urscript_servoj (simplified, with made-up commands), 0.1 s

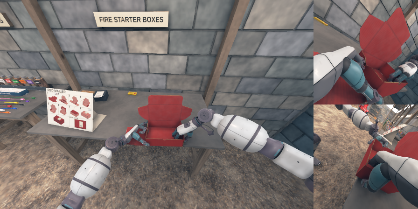R joints 73 47 -67 97 93 -63 -55, 637 -127 805, -1 0 -100, -6 100 0, 21, tips 22 41 151, 30 80 153, 6 85 153. L joints 23 25 -10 98 96 -39 -1, 658 108 814, 6 -95 -30, -99 -1 -15, 113, tips 37 27 146, 30 -52 80, 8 -160 148. Torso joints 481. Base. Camera 201 8 1456, 78 7 -62, 10 -100 0
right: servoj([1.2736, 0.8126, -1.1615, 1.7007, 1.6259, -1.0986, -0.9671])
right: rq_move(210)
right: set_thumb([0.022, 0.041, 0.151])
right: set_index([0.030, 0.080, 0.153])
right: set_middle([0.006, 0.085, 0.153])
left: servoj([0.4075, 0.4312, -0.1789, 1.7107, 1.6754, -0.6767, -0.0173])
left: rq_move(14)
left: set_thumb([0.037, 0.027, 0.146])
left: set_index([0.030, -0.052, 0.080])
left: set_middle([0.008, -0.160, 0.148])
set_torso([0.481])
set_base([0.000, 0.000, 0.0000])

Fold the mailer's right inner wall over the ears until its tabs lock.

right: servoj([1.2736, 0.8124, -1.1613, 1.6997, 1.6268, -1.0992, -0.9685])
right: rq_move(227)
right: set_thumb([0.022, 0.046, 0.150])
right: set_index([0.030, 0.074, 0.152])
right: set_middle([0.006, 0.082, 0.153])
left: servoj([0.4081, 0.4314, -0.1789, 1.7097, 1.6761, -0.6781, -0.0161])
left: rq_move(46)
left: set_thumb([0.035, 0.024, 0.148])
left: set_middle([0.008, -0.154, 0.151])
set_base([0.000, 0.000, 0.0002])
